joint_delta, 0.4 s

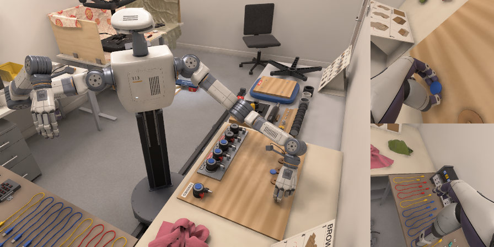R joints 26 86 18 130 91 -98 39, 379 -364 416, 0 0 -100, 100 0 0, 96, tips 15 -12 123, 21 106 124, 4 106 125, -13 107 122, -28 104 102. L joints 41 38 -11 46 69 -73 -67, 628 460 25, 0 0 -100, -72 69 0, 24, tips 15 -27 124, 24 -66 125, 6 -66 125, -10 -41 64, -21 -39 58. Torso joints 730. Base. Camera 1268 -71 959, -80 17 -58, 25 97 -5

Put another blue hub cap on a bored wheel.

R500498502500499498500500 L502514502540501472529485t501492498i499504499m500501499r500500497l500500497 B500500500
